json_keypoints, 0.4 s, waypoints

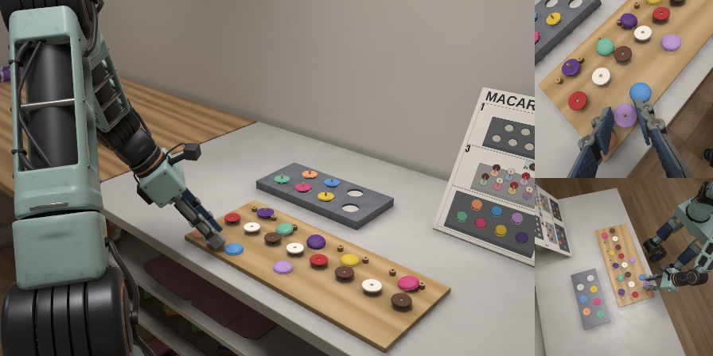R 522 174 841, 35 -42 -84, -78 -63 -1, 35. Camera -259 -383 1421, 78 43 -44, 47 -88 -3
{"arm": {"points": [480.0, 224.4, 942.0, 543.2, 191.4, 841.6, 500.3, 156.6, 841.2]}}

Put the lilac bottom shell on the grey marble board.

{"arm": {"points": [481.6, 223.1, 952.0, 541.9, 188.1, 851.6, 505.5, 158.0, 851.2]}}
